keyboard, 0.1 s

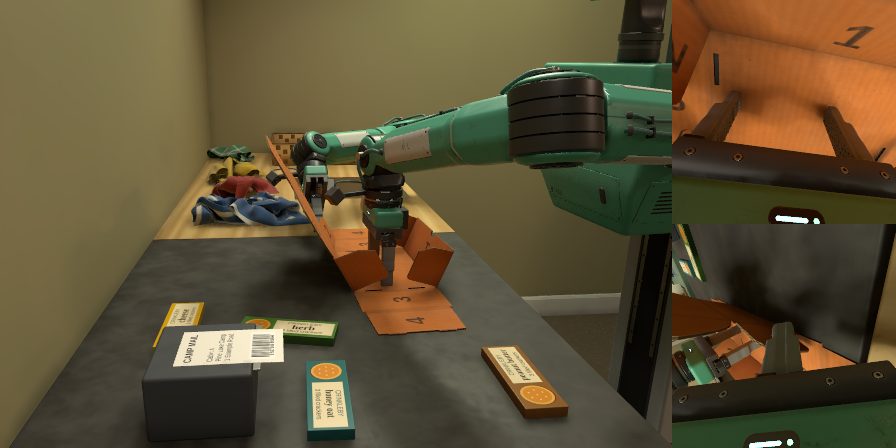R -36 340 1151, 11 64 -76, -11 77 63, 0. L 81 367 966, -1 100 0, -16 0 99, 90. Base. Camera 382, 0 28 96, 100 0 0

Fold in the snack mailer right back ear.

R> d13 r2 s1 k1 j3
